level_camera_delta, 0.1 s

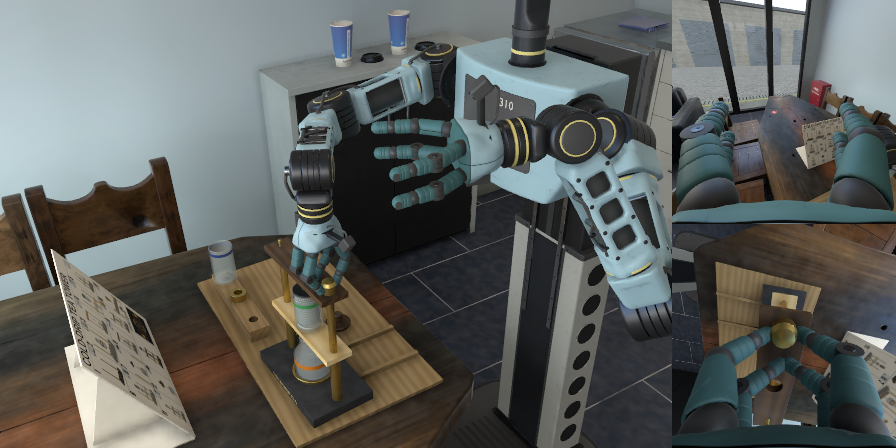R -65 679 944, 0 100 1, -75 0 -66, 19, tips 19 -17 130, 19 17 131, -19 5 127, -19 -4 127. L 49 347 723, -99 7 -11, -11 -2 99, 112, tips 19 66 131, 19 -66 131, -19 -66 131, -19 66 131. Base. Camera 992, -3 51 86, 100 6 0

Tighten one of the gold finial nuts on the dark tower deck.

R501499500499506500485t500530483i500456468m500468475r500532474 L500500500i500500500m500500500 B500500500
